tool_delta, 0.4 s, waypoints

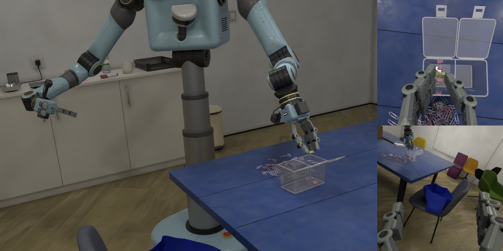R -506 353 1537, 72 10 -69, -61 -38 -69, 104. L 316 446 1179, 24 87 -43, -88 1 -48, 15. Camera 548, -2 28 96, 100 9 0

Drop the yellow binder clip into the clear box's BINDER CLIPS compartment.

R500500500 L495499514500500500493
